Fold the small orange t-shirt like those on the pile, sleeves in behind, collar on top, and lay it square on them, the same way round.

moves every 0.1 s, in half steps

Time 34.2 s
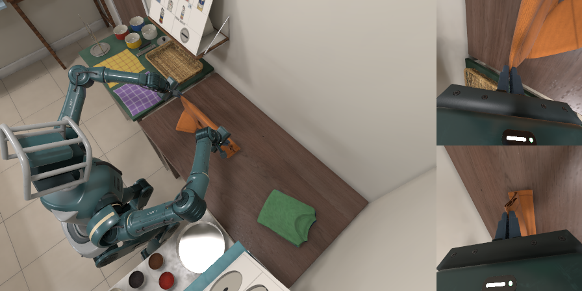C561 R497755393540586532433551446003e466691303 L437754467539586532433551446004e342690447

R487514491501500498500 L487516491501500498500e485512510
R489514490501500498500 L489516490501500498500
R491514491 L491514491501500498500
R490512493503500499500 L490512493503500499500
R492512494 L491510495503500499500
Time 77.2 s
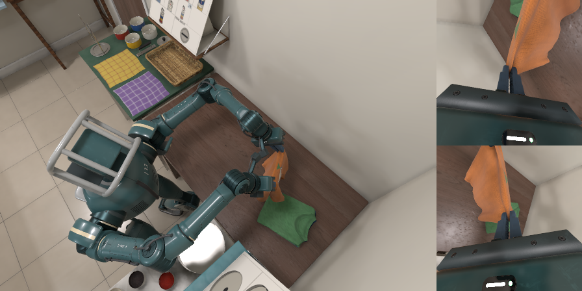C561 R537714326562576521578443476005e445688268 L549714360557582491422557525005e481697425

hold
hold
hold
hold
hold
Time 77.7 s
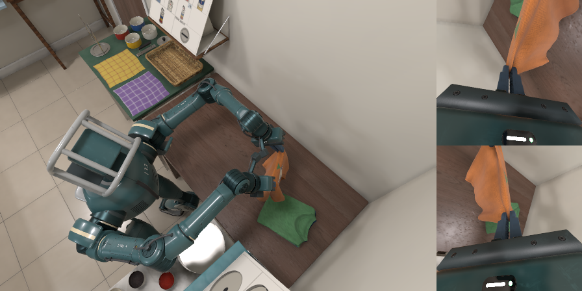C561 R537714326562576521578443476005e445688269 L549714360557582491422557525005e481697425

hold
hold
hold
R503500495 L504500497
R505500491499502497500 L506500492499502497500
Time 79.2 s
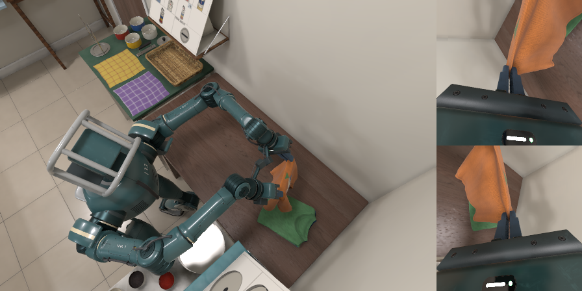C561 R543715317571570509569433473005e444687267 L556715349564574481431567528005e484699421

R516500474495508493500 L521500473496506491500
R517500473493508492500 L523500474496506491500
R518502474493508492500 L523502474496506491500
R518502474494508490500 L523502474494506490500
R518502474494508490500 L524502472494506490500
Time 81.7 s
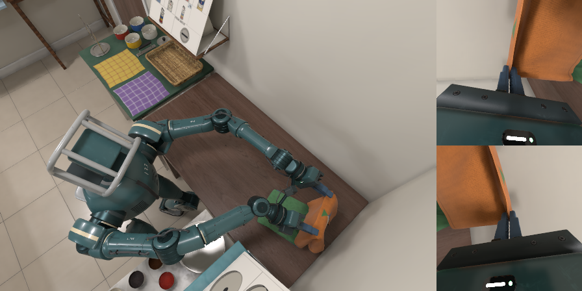C561 R569719284587536466531407481005e451698274 L587719314577536447469593519005e493712397

R512504486496504495500 L515502485496502495500
R510502489 L513502489496502495500
R508504493497502496500 L510502489497502496500
R505500494
R502498496499502497500
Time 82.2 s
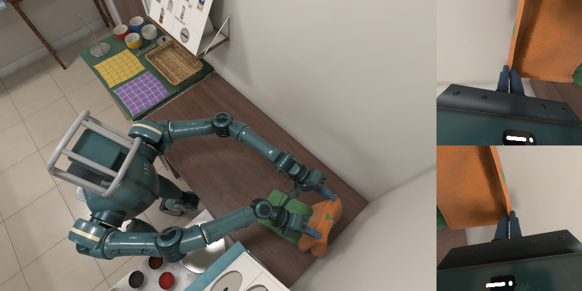C561 R571720282587533464528406483005e452701276 L589720311577533445472594518005e494714393

hold
hold
hold
hold
R498500499
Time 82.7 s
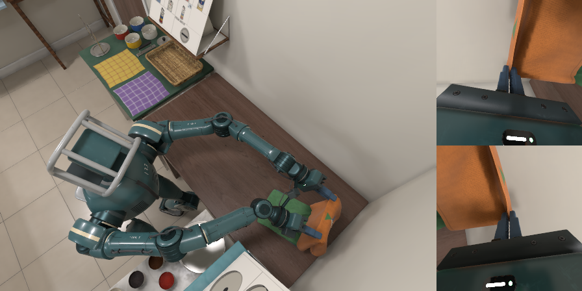C561 R571720282587532463528405483005e452701276 L589720311577533445472594517005e494714393

R498498499
L500500500
hold
hold
hold
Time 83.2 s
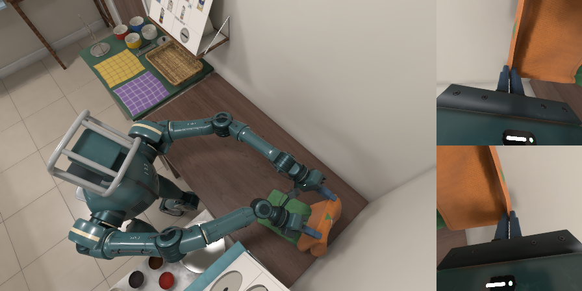C561 R571719282587532463528406483005e452701276 L589720311577533445472594517005e494714393

hold
hold
hold
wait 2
R504502497 L503500499499500497500
R506502497 L508502497
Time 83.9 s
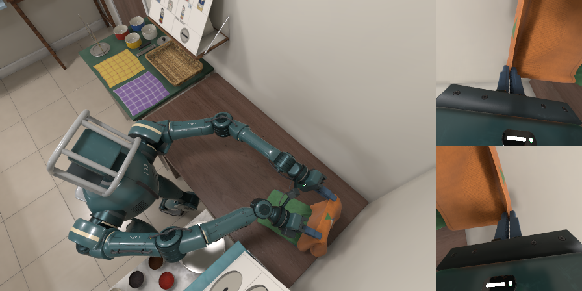C561 R571719281587532463528405483005e452701276 L589719311577532445473595517005e494714393

R509504496499500497500 L511504497
R512504495 L511504497
R512506495499498497500 L511506497498498499500
R511506497 L511508497
R512508495 L510508494499500497500
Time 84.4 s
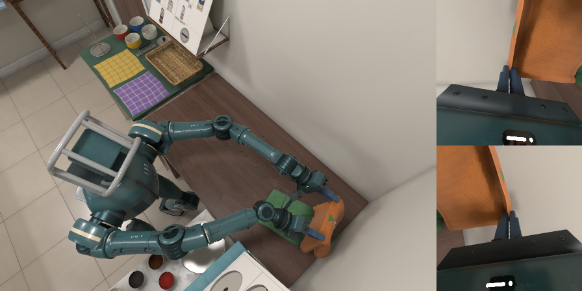C561 R574721280588531464526405483005e453705279 L592721310578531445473595516005e494715389

R511510497 L511510497
R508512497498500499500 L510512498
R505514498 L505514498
R504516497 L504516497
R504520497 L503522499
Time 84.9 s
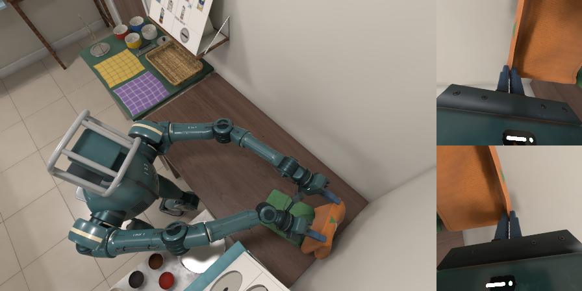C561 R575725279588531464526405484005e454709281 L594725309578531445474595516005e494717387

R503522499502500501500 L503522499501500503500
R502520501 L500520500
R499514502501500503500 L497514501501500503500
R495510502503500504500 L495510504504500502500
R490506506503500504500 L492506507503500504500
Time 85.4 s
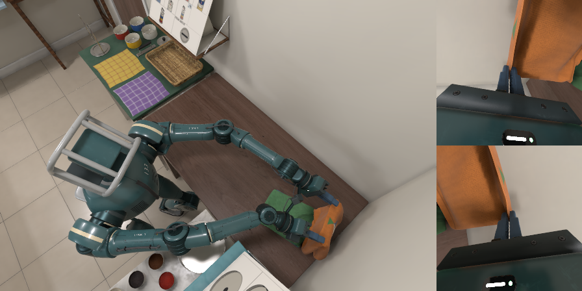C561 R576729280588533464528406483005e454711281 L594729309577533446472594517005e494719387

R487504507503502504500 L486504509503500504500
R484504510503502504500 L484502510503500504500
R481504510503500506500 L483504511503500504500
R482502509 L484504510503500506500
R485504508503500504500 L485504510
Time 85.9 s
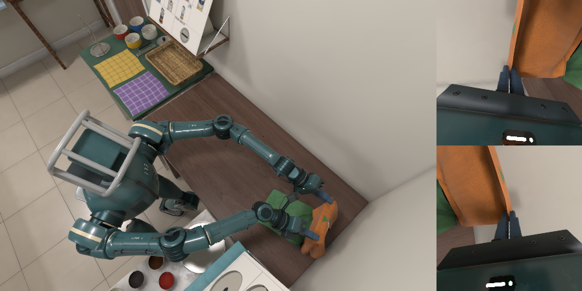C561 R571730282586538465532408480005e453706276 L590730312576538447468593520005e494718393

R485506508503500504500 L486504509503500504500
R486504509504500505500 L486506509503500504500
R486504509503500504500 L487504507502500505500
R487504507502500505500 L487504507503500504500e497488514
R490504506502502505500 L489504508503500504500e498488512
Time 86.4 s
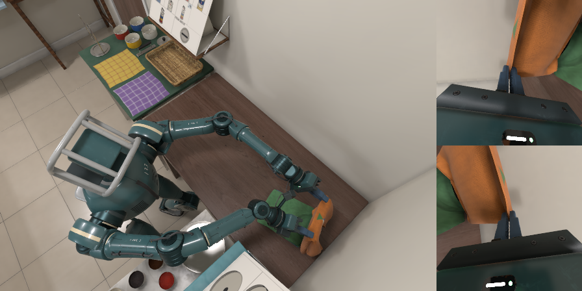C561 R568732284584542466536409478005e452703273 L586732314574542448464591522005e494717397

R490504506503502504500 L489504508503500504500e499494511
R490504506503500504500 L490506506503500504500
R489502503 L490504506503500504500
R490502506503500504500 L490502506503500504500
R492504507 L492502507503500504500
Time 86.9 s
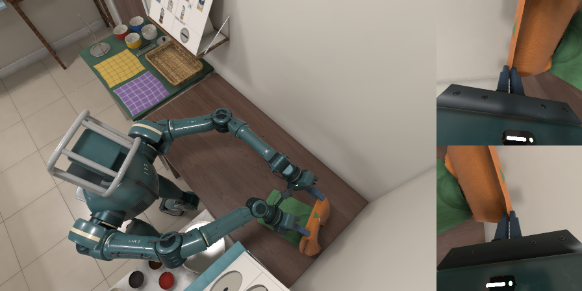C561 R565733286583546467539411476005e451702272 L584733316573546449461589524005e493715399

R493504505501500503500 L494502503
R494502503501500503500 L494502503501500503500
R495500502 L494502503501500503500
R495502502502500501500 L495502504
L497502501502500501500
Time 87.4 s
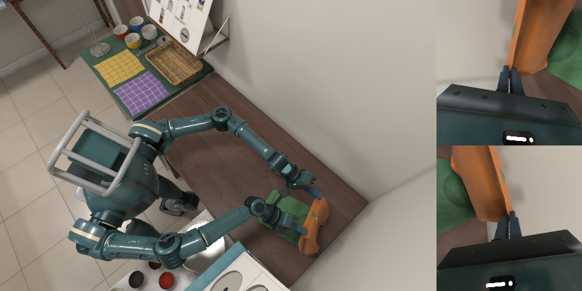C561 R563733287582547467541412475005e451701271 L582733317572548449459588525005e493715401

hold
hold
hold
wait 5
R496498503 L496498503
R493496505502500501500 L495496504501500503500
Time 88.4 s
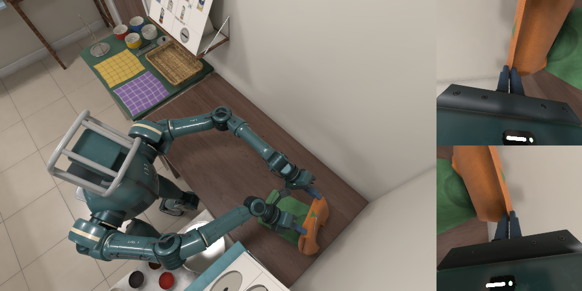C561 R563733287582548468541412474005e451701271 L582734317571548449459588526005e493715401

R492494507503500504500 L492494507
R490496506 L490494506503500504500
R489496508503500504500 L488496510503500504500
R487496507503502504500 L486496509503500504500
R486496509502500505500 L485496510503500504500
